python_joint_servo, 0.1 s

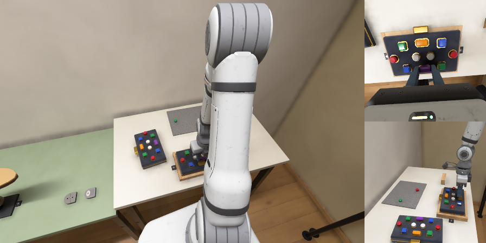R joints 20 25 143 -3 11 -13, 360 -114 84, 1 -1 -100, -9 -100 1, 31. Torso joints 587. Base. Camera -2 122 778, 64 -24 -73, -35 -94 0
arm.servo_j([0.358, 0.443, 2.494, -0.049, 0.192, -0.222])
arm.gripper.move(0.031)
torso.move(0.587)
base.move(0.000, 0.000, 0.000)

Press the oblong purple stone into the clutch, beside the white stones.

arm.servo_j([0.360, 0.461, 2.517, -0.005, 0.158, -0.261])
arm.gripper.move(0.000)
